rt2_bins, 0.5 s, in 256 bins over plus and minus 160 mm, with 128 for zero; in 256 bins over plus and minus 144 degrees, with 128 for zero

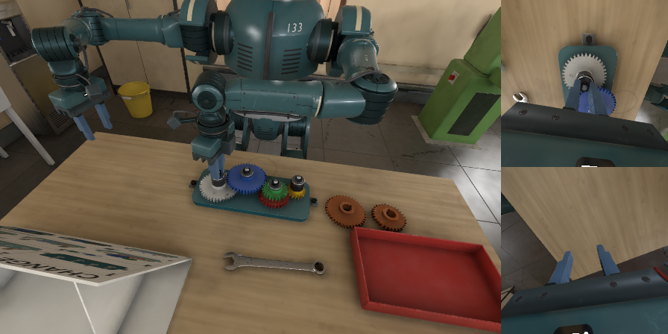R 365 -410 120, -1 0 -100, 97 -25 -1, 46. L 415 -80 78, 0 0 -100, -97 24 0, 16. Base. Camera 822 56 502, -71 -10 -69, -16 99 3

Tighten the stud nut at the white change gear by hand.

0 128 128 128 128 128 128 149 128 128 128 128 128 75 231 128 128 128
